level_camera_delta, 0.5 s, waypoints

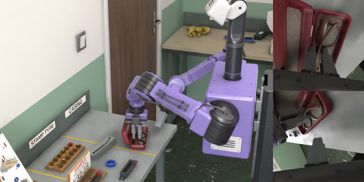R 89 1013 1822, -42 69 -58, 40 72 56, 0. L -11 1046 1786, -1 100 0, 99 1 -10, 15. Base. Camera 1074, -1 42 91, 100 1 0

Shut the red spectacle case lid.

R484520488500500500501 L502457501501500509500 B500500500
